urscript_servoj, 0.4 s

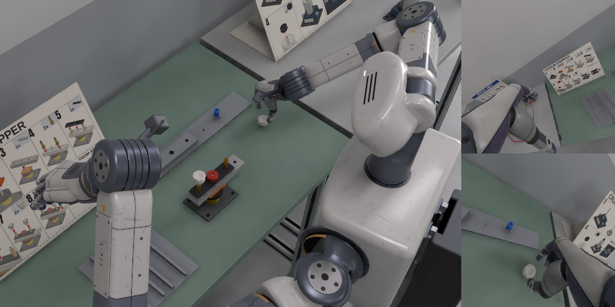R joints 74 79 -110 114 28 -56 98, 463 -438 58, 0 1 -100, 83 -55 -1, 26, tips 15 18 124, 15 75 125, 6 44 74, -10 40 66, -21 39 60. L joints 101 65 -43 110 87 -115 40, 432 341 548, 0 0 -100, -100 0 0, 96, tips 15 12 123, 21 -106 124, 4 -106 125, -13 -107 122, -28 -104 102. Torso joints 810. Base. Camera -26 794 1435, 27 -58 -76, -87 -49 6
servoj([1.2998, 1.3830, -1.9173, 1.9856, 0.4855, -0.9833, 1.7022]) # right
rq_move(185) # right
set_thumb([0.015, 0.018, 0.124]) # right
set_index([0.015, 0.075, 0.125]) # right
set_middle([0.006, 0.044, 0.074]) # right
set_ring([-0.010, 0.040, 0.066]) # right
set_little([-0.021, 0.039, 0.060]) # right
servoj([1.7647, 1.1368, -0.7591, 1.9202, 1.5240, -2.0042, 0.6972]) # left
rq_move(0) # left
set_thumb([0.015, 0.012, 0.123]) # left
set_index([0.021, -0.106, 0.124]) # left
set_middle([0.004, -0.106, 0.125]) # left
set_ring([-0.013, -0.107, 0.122]) # left
set_little([-0.028, -0.104, 0.102]) # left
set_torso([0.810])
set_base([0.000, 0.000, 0.0000])

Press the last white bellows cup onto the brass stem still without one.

servoj([1.2888, 1.3720, -1.9208, 1.9767, 0.4695, -0.9844, 1.7145]) # right
rq_move(184) # right
set_ring([-0.010, 0.040, 0.065]) # right
set_little([-0.021, 0.039, 0.059]) # right
servoj([1.7648, 1.1359, -0.7596, 1.9195, 1.5233, -2.0042, 0.6970]) # left
set_base([0.000, 0.000, 0.0002])
